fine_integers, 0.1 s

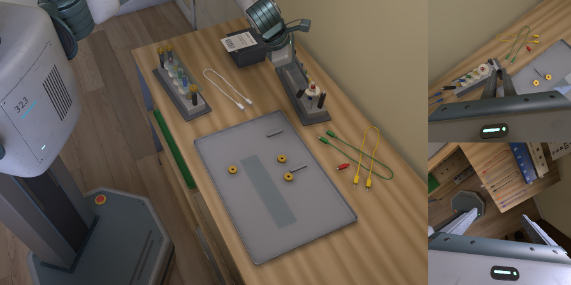R 332 -501 1228, 0 0 -100, 0 -100 0, 128. L 665 403 966, 51 9 -86, 15 -99 -1, 16. Base. Camera 643 -458 1789, -17 57 -80, 97 26 -2
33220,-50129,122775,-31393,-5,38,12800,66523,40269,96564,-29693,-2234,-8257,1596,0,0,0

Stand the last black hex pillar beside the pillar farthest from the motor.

33215,-50146,122776,-31396,-6,20,12800,68256,41829,97321,-28214,-4623,-9765,0,-6,-4,-3
